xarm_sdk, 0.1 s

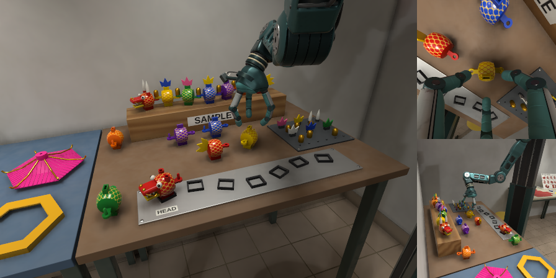R 372 -231 882, 0 0 -100, -29 -96 0, 65, tips 0 -41 153, 35 20 153, -35 20 152. Base. Camera -40 331 1187, 65 -60 -47, -70 -72 -5
arm.set_servo_cartesian([371.8, -231.4, 881.9, 180.0, 0.2, -16.7])
arm.set_gripper_position(376)
arm.move_thumb(0.0, -41.2, 152.8)
arm.move_index(35.5, 20.5, 152.6)
arm.move_middle(-35.2, 20.4, 152.3)
base.move(0.0, 0.0, 0.0)

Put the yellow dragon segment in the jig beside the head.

arm.set_servo_cartesian([372.8, -231.1, 862.8, 179.6, -0.2, -16.7])
arm.set_gripper_position(378)
arm.move_index(36.6, 20.7, 152.5)
arm.move_middle(-35.5, 20.1, 152.2)
base.move(0.2, 0.0, 0.0)
